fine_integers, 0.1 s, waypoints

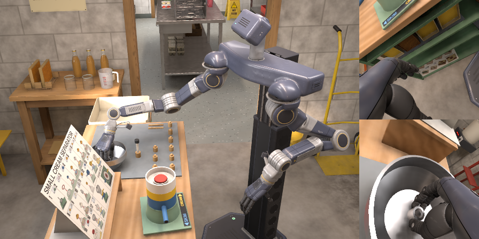R 593 -406 36, 0 0 -100, 82 57 0, 18, tips 15 29 124, 24 61 126, 7 62 125, -9 40 58, -21 40 53. L 204 253 50, -23 7 -97, -89 39 23, 96, tips 15 12 123, 21 -106 124, 4 -106 125, -13 -107 121, -28 -104 102. Base. Camera 1064 1043 1093, -46 -74 -49, -84 54 -2
59323,-40578,3643,-14508,-27849,-19,1784,1468,2869,12418,2361,6090,12563,656,6216,12482,-944,4018,5790,-2126,3996,5279,20435,25276,5035,16282,-24901,-2707,9600,1502,1207,12305,2109,-10570,12422,399,-10623,12529,-1281,-10673,12123,-2814,-10438,10221,0,0,0

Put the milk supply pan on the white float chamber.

59260,-39105,8629,-14425,-27969,-33,304,1667,4464,11920,2259,5086,12263,639,5642,12261,-1045,4117,5624,-2113,4046,5203,20432,25335,5025,16323,-24845,-2702,9600,1502,1206,12306,2109,-10570,12422,399,-10623,12529,-1275,-10670,12121,-2814,-10438,10221,2,-37,12
